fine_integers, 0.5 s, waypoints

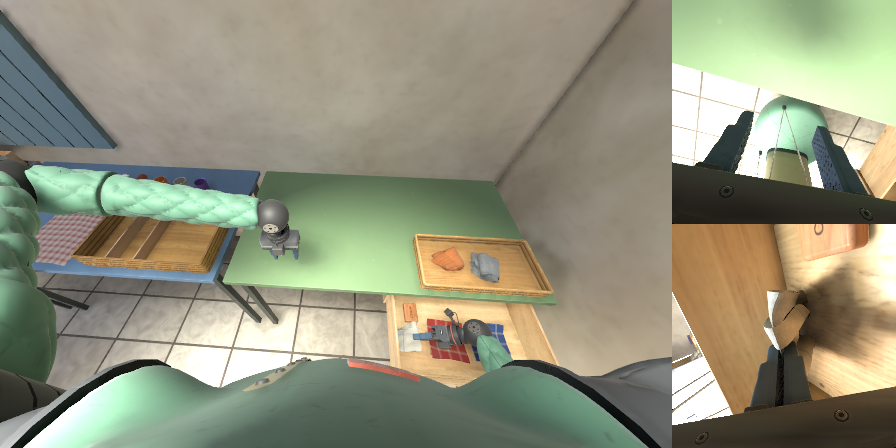R 317 -313 709, 5 82 -57, -3 -57 -82, 3. L 511 169 1002, 0 0 -100, -1 -100 0, 58. Base. Head 0 52. Camera 133 0 1665, 61 0 -79, 0 -100 0
31674,-31339,70938,-21802,622,-327,305,51071,16851,100213,-31415,99,-41,5811,0,0,0,9,9085

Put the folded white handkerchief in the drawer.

31608,-32948,69685,-22137,632,-321,138,51072,16864,100209,-31427,99,-44,5811,-1,-11,-2,29,9083
